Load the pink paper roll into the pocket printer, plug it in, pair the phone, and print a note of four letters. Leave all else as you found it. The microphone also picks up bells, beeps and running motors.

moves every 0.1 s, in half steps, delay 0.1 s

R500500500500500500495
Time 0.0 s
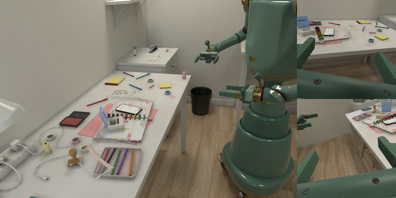C527 R580615589455507411411504545110e670583650 L578615482416508553554517583110e667568413

R498502506501504498500 L497498498495500504500
R494504518504512495495 L492494494487500507500
R487508530506520492500 L485490486477500513500
R484510541508528489495 L479486481467500520500
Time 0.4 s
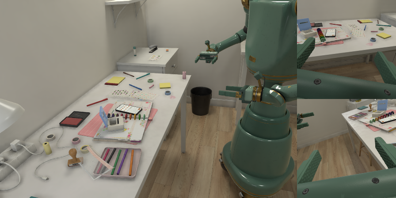C527 R579616591450509414414505550100e671582650 L577614482415508553553524581110e667568413

R482514544510532487500 L474482478461500525500
R483514545510532487495 L471480475455500529500
R482514547510532487500 L471480473451502528500
R484514548510532487495 L473482472449502527496
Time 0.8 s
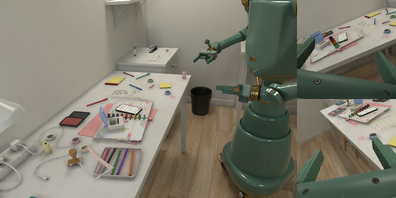C527 R575619600434520428427508568090e677580650 L572610477414507551546557569110e667567412

R482514549510532487500 L476482472447504523500
R482514549510532487495 L479484471447504520492
R484514551510532487500 L481486473447504517500
R487514550510532487495 L483488472446504514487
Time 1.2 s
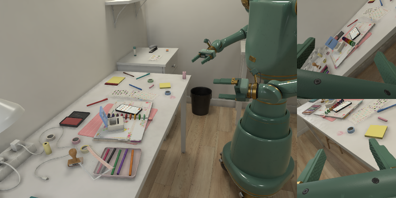C527 R571622612421533449448509585080e680575653 L566607470414514549535587535110e668564411

R489514554510532487500 L486488472446502512500
R488516562508532486495 L491490473443502509489
R487518563508532486500 L495492471442502506500
R487516560508532486495 L499494464443500502493
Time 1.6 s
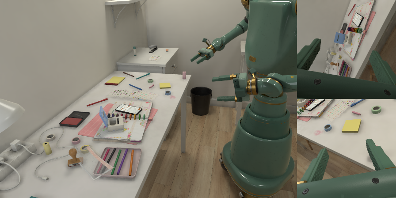C527 R569625623416543467467508594070e675567661 L564605465414526544529596501091e673568413

R486514552511532486500 L499496462443498499500
R487512540513532487495 L501498463442498496493
R488508529510528490500 L501496466442498494500
R491504518508520493500 L504494468442498494495
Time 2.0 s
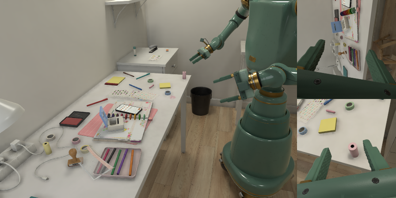C527 R566628633415552490490503599060e662556671 L564604458415542531530588462077e681578422

R496502509505512496500 L504494468448498496500
L503494472455500496500
L503496480464500495500
L501496486474500498500
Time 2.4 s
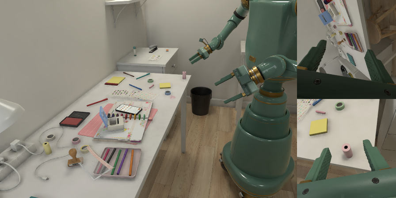C527 R565629635416554498497500600060e659557671 L565603452416553513532567433072e680579423

L502498491486500499500
hold
hold
hold
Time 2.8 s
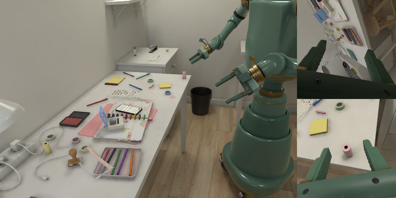C527 R565629635416554498497500600060e659557671 L565603451417555508533560427072e679579423

hold
R500502500 L500500500
R502512501e497510500 L500512500e500520507
R502530501500500497500e494524501 L500530500e501544516
R500544500e494538501 L500546500e501558518
R498550499e495546496 L500552500498500499500e501560518
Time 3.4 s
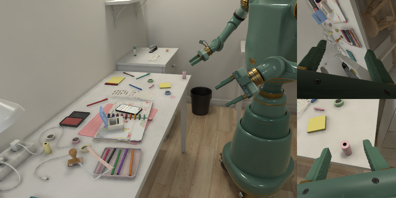C527 R565633635417555498497500600060e658559671 L565607451417555508533560427072e679583425

R500552500e498548496 L500552500e502558517
R500542500e500542497 L500542500e502554514
R500528500e500530500 L500528500e501546508
R500510500500500503500e502514501 Le502528507
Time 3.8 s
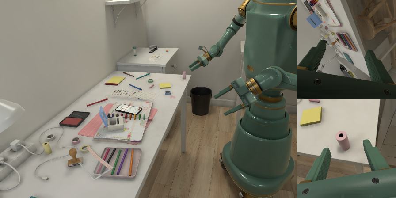C527 R565643635417555498497500600060e658569670 L565617451417556508533560427072e679595428

Re500504500
R503498500500500500500
hold
L500500500
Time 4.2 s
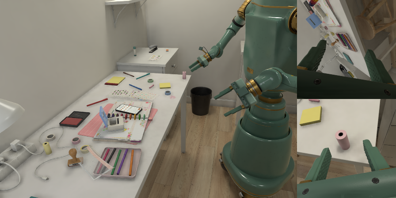C527 R565643635416555498497500600060e658570671 L565618451417555508533560427072e679599429

R496504499500500500496
R484512495
R472522491500500500488
R461530488
